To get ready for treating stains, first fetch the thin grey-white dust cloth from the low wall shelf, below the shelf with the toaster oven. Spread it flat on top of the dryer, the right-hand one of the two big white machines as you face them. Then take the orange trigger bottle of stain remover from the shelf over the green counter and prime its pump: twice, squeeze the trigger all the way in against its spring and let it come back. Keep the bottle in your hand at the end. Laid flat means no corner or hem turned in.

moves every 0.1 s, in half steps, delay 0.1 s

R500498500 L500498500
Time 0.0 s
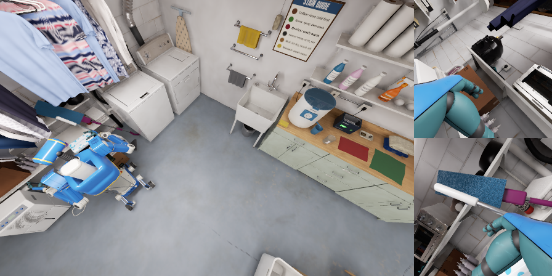C562 R141864453422487439438507578096t515488623i521606624m504606625e262900427 L060872324448485584584510553096t515512623i521394624m504394625e182894272

B500501497
B498505490
B497509480
L501498496 B495514470
R499496494 B494519461
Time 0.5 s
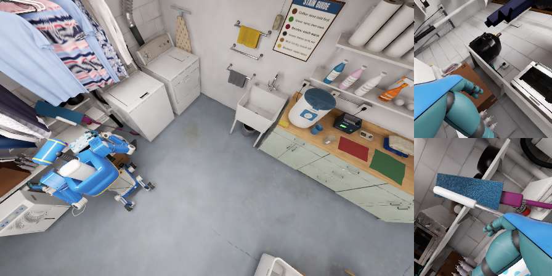C562 R146864454419486443442507581096t515488623i521606624m504606625e265900420 L058871329453485587587510549096t515512623i521394624m504394625e177894271

B492524452
B492527443
B491530436
B491533431
B490536425
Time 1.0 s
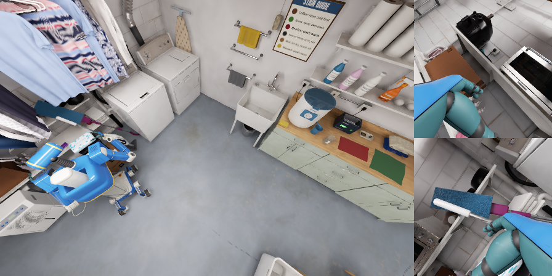C562 R163864450409487462461507592096t515488623i521606624m504606625e272900393 L050871348473485595595510529096t515512623i521394624m504394625e154894265

B489537421
B489538419
B489539417
B489539418
B489538420
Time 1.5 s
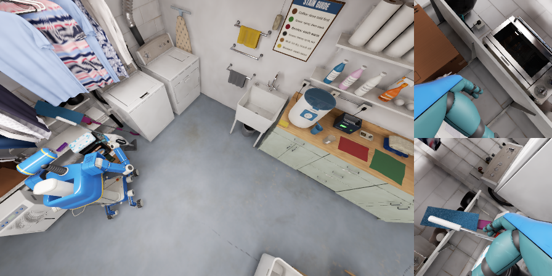C562 R185864440401487491490507599096t515488623i521606624m504606625e272900353 L047871376502485599599510500096t515512623i521394624m504394625e122894266

B489537422
B490536425
B491533431
B491530437
B492526444
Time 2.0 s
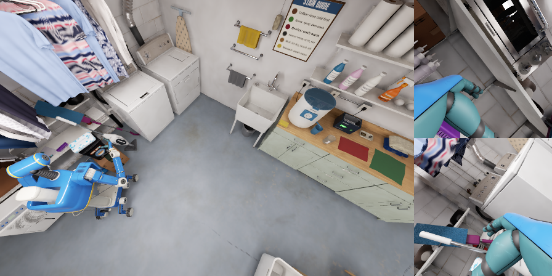C562 R200864426402487517516507598096t515488623i521606624m504606625e262900319 L050872401528485595596510473096t515512623i521394624m504394625e094894275

B493522452
B494518461
B495514471
B497509482
B499504491
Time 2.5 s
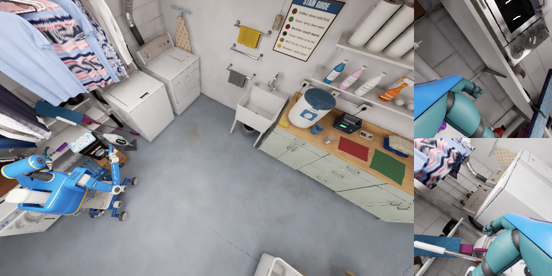C562 R207864418405487530529507595096t515488623i521606624m504606625e254900303 L054872412540484590592510461096t515512623i521394624m504394625e081894282

hold
hold
hold
hold
hold
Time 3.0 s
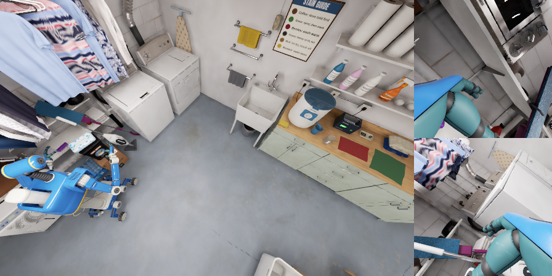C562 R208864418406487530530507595096t515488623i521606624m504606625e254900303 L055872413541485590591510461096t515512623i521394624m504394625e081894282

hold
hold
R505500497498500498500t500503501i500497501m500496500 L496500497499502508500t500497501i500503501m500504500
R509502495499502496500t500512501i500488501m500488500 L492502497497504516500t500489501i500512501m500512500
R511504494497502493500m500488500 L488506496494508525500t500488501m500512500
R513504492497502493500t500512500i500489500m500488500 L485508495492510533500t500488500i500511500m500512500
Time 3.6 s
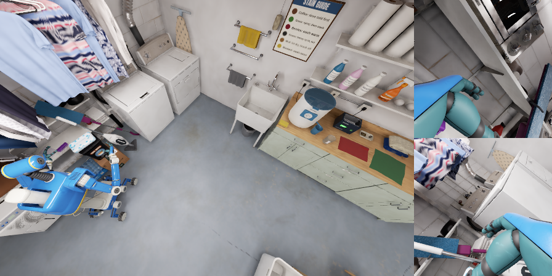C562 R209865417406489531530507595083t515498625i521595626m504596625e255899302 L054873412544491589589518458083t515503625i521405626m504404625e076891281

R515506492497502491500t500511500i500490500m500488500 L483510493490510537500t500489500i500510500m500512500
R517508493497504491500t500512500i500488500m500488500 L485510493491510539500t500488500i500512500m500512500
R520508491496504489500t500513500i500489500m500488500 L485510495491510539500t500487500i500511500m500512500
R522510489496504487500t500511500i500489500m500489500 L485510495492510537500t500489500i500511500m500512500
R524510488496504487500t500503500i500498500m500499500 L485510495492510537500t500491500i500505500m500505500
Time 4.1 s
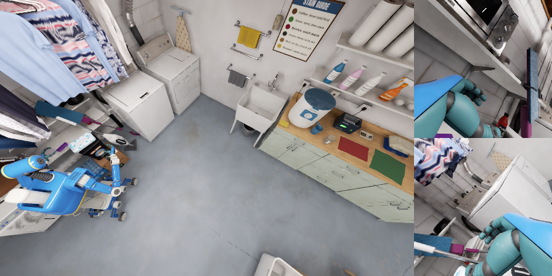C562 R213868415406498534534507594049t515515624i521579626m504578625e259896298 L050877411551513585575541448049t515485625i521421626m504422625e063881279

R524510488496504487500t501513498i500491499m500496499 L485510495492510537500t500498500i500505500m500505500
R524510488494504487500t500503500i500497500m500497500 L487508496489510539500t500498500i500503500
R524510490494504487500t500507499i500493499m500495499 L487508494489510539500i500503500m500502500
R524512490494504487500t501516496i500488497m500491498 L487508494491512539500t500490498i500508498m500504499
R524510490496504487500t500497500i500502500m500500501 L487510496492512537500t500497500i500503500m500501500
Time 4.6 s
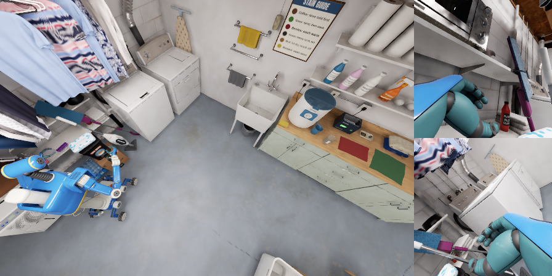C562 R219871413408510537538507592029t516526623i521569624m504572624e262892294 L047880410550537578553558438037t515479624i521428625m504427625e052870278

R524512488496504487500m500502501 L487510496492510537500t500501500i500499500m500499500
R522510487496504487500t499489502 L488510496491510539500t500504501i500496501
R524510490494504487500 L488510496491510539500m500499500
R524510490494504487500 L488510496490510537500e475464506
R524512490494504487500 L488510496490510537500
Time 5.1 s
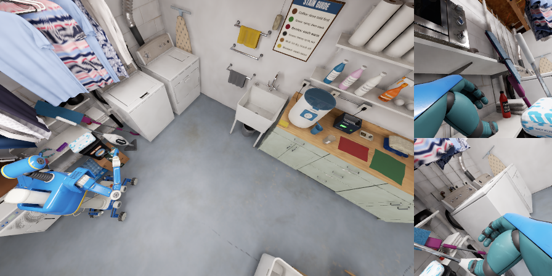C562 R225875411411522539542507591040t515519624i521574625m504574625e265888290 L043884408542558570526566430038t515480625i521427626m504426625e045860279

R522510489496504489500 L489510494492510537500
R522510489496504487500 L489510494491510539500
R524510490496504487500 L488510496491510539500
R524512490494504487500 L490510496489510539500
R524512490494504487500 L490512496490510537500
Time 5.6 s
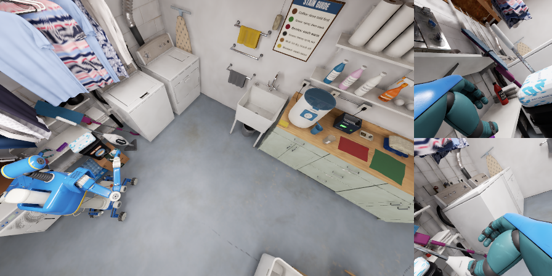C562 R231879408415534541546506589040t515519624i521574625m504574625e267885286 L040888407525575562498564423038t515480625i521427626m504426625e040850281

R524512490494504487500 L490512496492512537500
R524510490496504487500 L488512496492512537500
R524512488496504487500 L488512496491510539500
R522510487496504487500 L488512498491510539500
R524510490494504487500 L479512503490510537500
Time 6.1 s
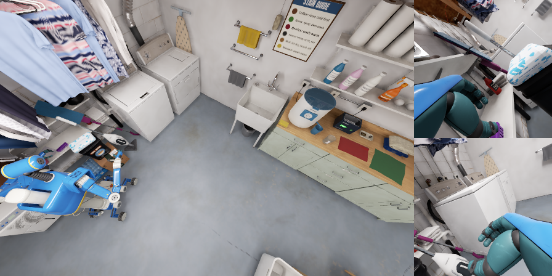C562 R237882406421544543549504587040t515519624i521574625m504574625e269881283 L036892406504584554471553420038t515480625i521427626m504426625e035840284

R524512490494504489500 L466514511489508533500
R524512492494504487500 L445516523484502524500
R522512489496504487500 L430516533480498513500
R522510489496504487500 L414518544475494506500
R522512489494504487500 L405518549475492504500
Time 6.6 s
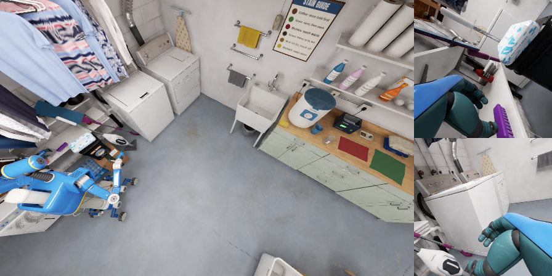C562 R243886403428554543553502585040t515519624i521574625m504574625e270878280 L021897412490591541462534414038t515480625i521427626m504427625e028828299

R520510491494502489500 L398518554475492506500
R517508493495502491500 L400518552475492506500e484484607
R515506494497502493500 L411514546477494504500e492490598
R511504496499502494500 L427510539481494503500
R509504495499502496500 L434508532485494504500
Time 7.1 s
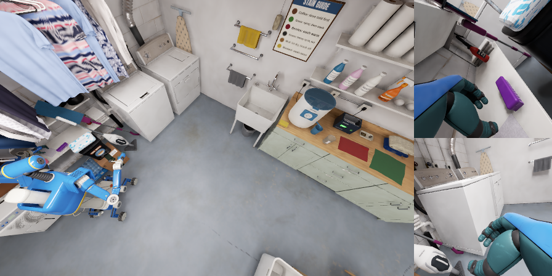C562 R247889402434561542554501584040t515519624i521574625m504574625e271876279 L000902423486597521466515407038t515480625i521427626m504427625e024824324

R509504495499502496500 L440506531487494506500
R511504494499502496500 L447506526487496504500
R509502495499500496500 L466504519491498503500
L487500508
L500498500
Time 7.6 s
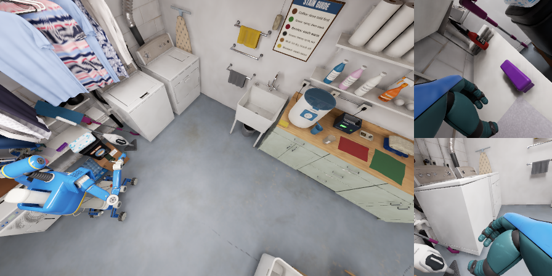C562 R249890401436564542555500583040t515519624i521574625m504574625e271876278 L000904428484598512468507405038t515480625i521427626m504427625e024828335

hold
hold
hold
hold
L502494498
R503496496 L502492498
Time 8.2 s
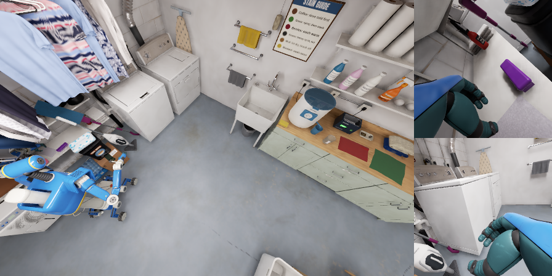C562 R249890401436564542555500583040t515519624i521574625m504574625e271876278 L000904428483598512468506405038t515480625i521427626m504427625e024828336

hold
hold
hold
L508510501496498497500
L512524502495498493500
L517544507494498489500
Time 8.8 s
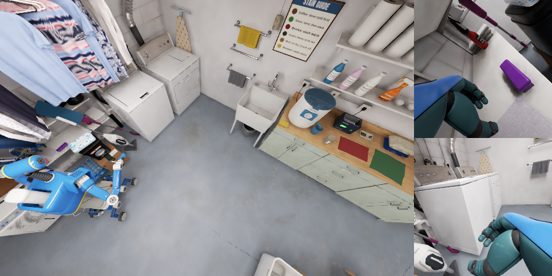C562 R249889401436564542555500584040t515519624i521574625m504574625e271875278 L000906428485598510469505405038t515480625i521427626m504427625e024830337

L521556508492496487500
L527564511490496486500
L527562511490496486500
L523560510490496486500
L519554507492496488500
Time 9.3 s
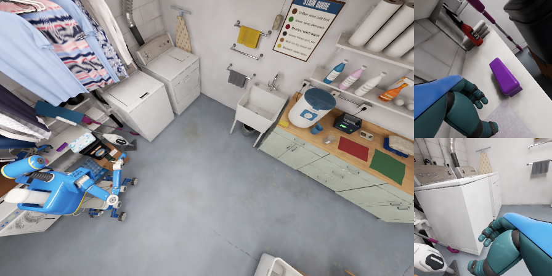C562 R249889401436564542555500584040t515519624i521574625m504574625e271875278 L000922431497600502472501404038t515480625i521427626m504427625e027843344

L512542504495498493500
L508532501
L502526498
L502524498
L500518498
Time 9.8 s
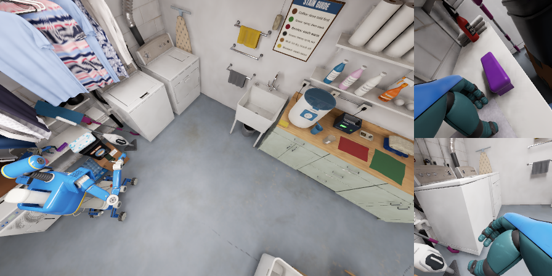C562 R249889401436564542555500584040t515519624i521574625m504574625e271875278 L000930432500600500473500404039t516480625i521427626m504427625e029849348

L501522496
L501524496t500499500
hold
hold
L501516496
L501510496
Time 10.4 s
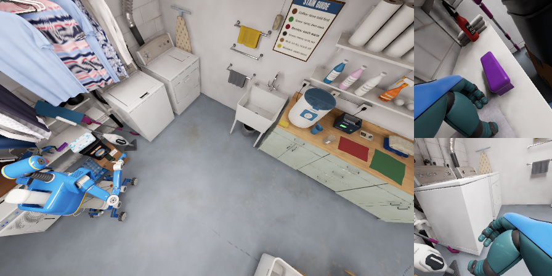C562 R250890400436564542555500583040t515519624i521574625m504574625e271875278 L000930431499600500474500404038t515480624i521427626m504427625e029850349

Lt500499500
L500510498
hold
Lt500499500
hold
Lt500495500i500506500m500505500
hold
